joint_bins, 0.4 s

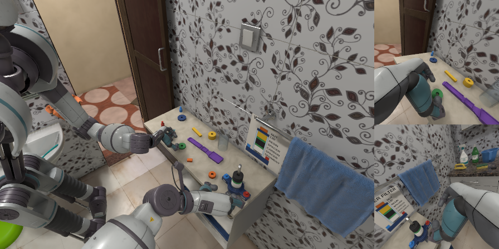R joints 25 69 -27 126 10 -49 128, 658 -331 968, 55 53 -64, 70 -72 1, 29, tips 24 24 134, 24 92 136, 8 54 93. L joints 24 16 -44 117 -41 -101 135, 582 95 821, 71 -7 -70, -8 -100 2, 30, tips 24 -23 134, 25 -93 136, 9 -54 92. Torso joints 509. Base. Camera 454 -675 1616, 18 73 -66, 96 -26 -3

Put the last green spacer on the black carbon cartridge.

128 128 128 128 128 128 128 61 128 128 128 128 128 128 128 128 128 121 123 136 128 120 127 126 64 128 128 128 128 128 128 128 128 128 128 128 128 128
